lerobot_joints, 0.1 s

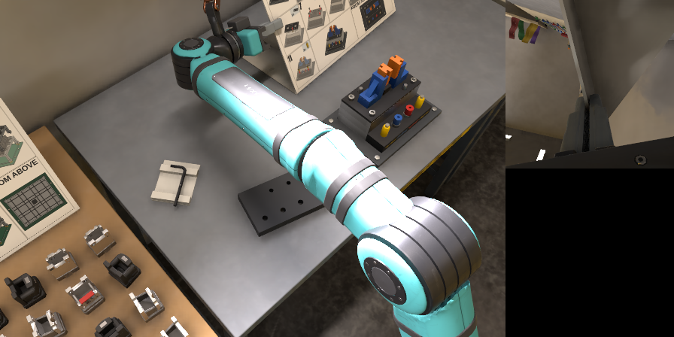R joints 18 30 74 -85 82 74, 859 -485 154, -20 -97 -12, 86 -11 -50, 3. Camera 428 200 823, 32 -44 -84, -81 -59 0
{"j1.pos": 17.6, "j2.pos": 30.2, "j3.pos": 74.3, "j4.pos": -84.8, "j5.pos": 82.4, "j6.pos": 74.0, "grip.pos": 2}

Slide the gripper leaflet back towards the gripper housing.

{"j1.pos": 15.8, "j2.pos": 29.8, "j3.pos": 74.9, "j4.pos": -84.2, "j5.pos": 84.1, "j6.pos": 74.5, "grip.pos": 0}
